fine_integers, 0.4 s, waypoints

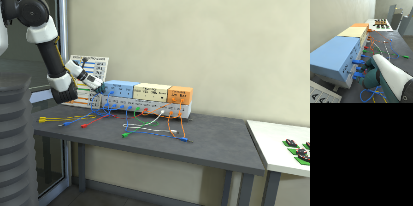R 448 -501 145, 47 -42 -78, -67 -74 0, 3, tips 16 34 124, 16 58 125, 6 45 63, -10 43 56, -22 41 51. Base. Camera -870 -237 395, 88 -42 -23, -42 -91 6
44835,-50072,14522,25688,-9980,9093,261,1572,3394,12380,1572,5846,12546,637,4465,6254,-1049,4316,5618,-2198,4130,5129,0,0,0

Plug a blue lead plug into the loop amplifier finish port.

45244,-50473,14554,25701,-9969,9104,0,1974,6128,11203,2153,3118,11244,628,4482,6332,-979,4263,5571,-2158,4131,5132,-8,-29,9
